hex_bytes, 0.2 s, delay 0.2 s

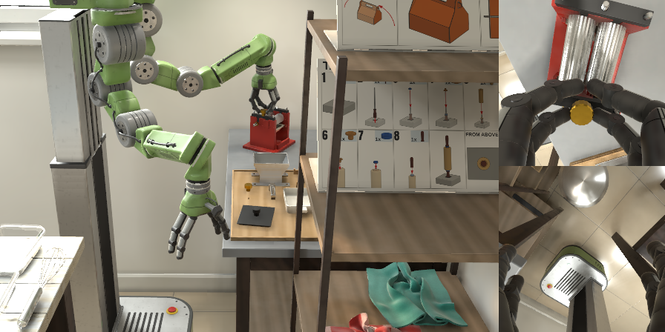R -116 783 1307, 0 100 0, -76 0 -65, 126, tips 18 -74 147, 18 74 147, -18 74 147, -18 -74 147. L 70 701 2172, 5 99 12, 94 0 -35, 2, tips 18 12 142, 18 -6 141, -18 -18 146, -18 18 146. Base. Camera 869, 1 40 92, 100 -2 0

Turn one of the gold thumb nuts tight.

800800800800800800000800800800800800800800800800800800800802802805800800800FFF8006B67418009A86C68009926C280066D6C9800800800
